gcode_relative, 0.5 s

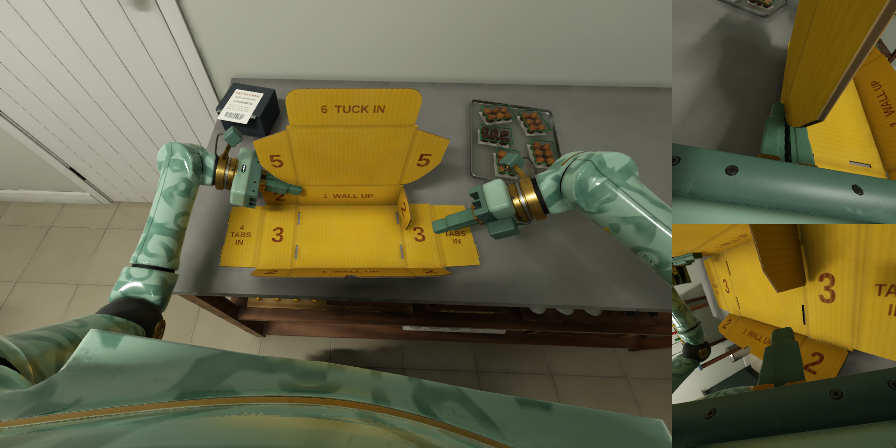R 421 -144 93, -6 72 -69, 18 -67 -72, 0. L 489 142 65, 14 -93 -35, -99 -15 1, 2. Base. Head 8 61. Camera 155 9 535, 48 7 -87, 14 -99 0

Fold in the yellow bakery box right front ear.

T1 G91 G1 X-87.2 Y-46.9 Z-23.4 A0.6 B4.4 C-0.1 S0.0
T2 G91 G1 X0.0 Y0.0 Z0.0 A0.0 B0.0 C0.0 S0.1
